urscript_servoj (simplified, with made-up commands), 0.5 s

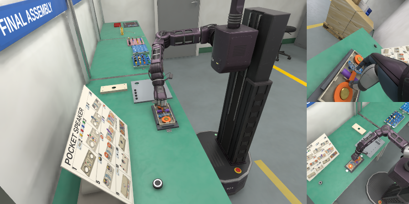R joints 89 13 -108 90 101 -36 -20, 447 125 43, 0 0 -100, 0 100 0, 22, tips 13 15 104, 13 63 105, 5 37 62, -8 33 53, -18 33 48. Torso joints 618. Base. Camera 590 924 624, -10 -82 -56, -99 15 -5
servoj([1.5538, 0.2291, -1.8919, 1.5768, 1.7689, -0.6280, -0.3560])
rq_move(185)
set_thumb([0.013, 0.015, 0.104])
set_index([0.013, 0.063, 0.105])
set_middle([0.005, 0.037, 0.062])
set_ring([-0.008, 0.033, 0.053])
set_little([-0.018, 0.033, 0.048])
set_torso([0.618])
set_base([0.000, 0.000, 0.0000])

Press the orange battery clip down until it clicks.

rq_move(243)
set_thumb([0.013, 0.028, 0.104])
set_index([0.013, 0.050, 0.105])
set_ring([-0.008, 0.034, 0.055])
set_little([-0.018, 0.033, 0.050])
